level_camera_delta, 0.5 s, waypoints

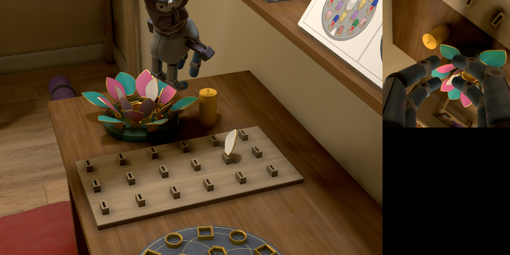R -20 531 1070, 11 87 48, -59 44 -67, 15, tips 18 -16 147, 18 16 146, -18 16 147, -18 -16 147. Base. Camera 678, 0 52 85, 100 0 0

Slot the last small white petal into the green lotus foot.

R521519480438416461501t500499500i500500500m500500500r500500500 B500500500
